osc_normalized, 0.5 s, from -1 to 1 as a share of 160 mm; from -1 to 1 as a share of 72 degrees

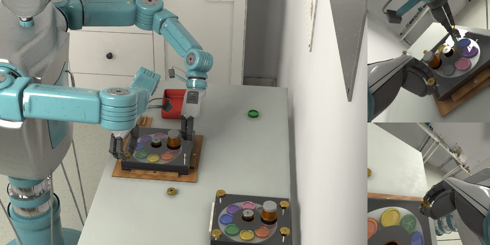R 350 -71 59, -1 0 -100, -60 -80 0, 17, tips 16 31 124, 24 63 125, 7 63 125. L 521 52 58, 0 0 -100, 3 100 0, 22, tips 15 -29 124, 23 -66 125, 7 -65 125. Base. Camera 690 -1465 1150, -10 82 -57, 99 12 -1

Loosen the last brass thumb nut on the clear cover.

[-0.001, -0.002, 0.009, 0.002, -0.005, -0.454, 0.50, 0.004, -0.038, 0.006, 0.001, 0.021, 0.001, 0.001, 0.027, 0.005, 0.005, 0.000, 0.002, 0.003, -0.003, 0.452, 0.97, 0.006, -0.084, -0.026, -0.009, 0.049, -0.012, 0.000, 0.041, -0.018, 0.000, 0.000, 0.000]
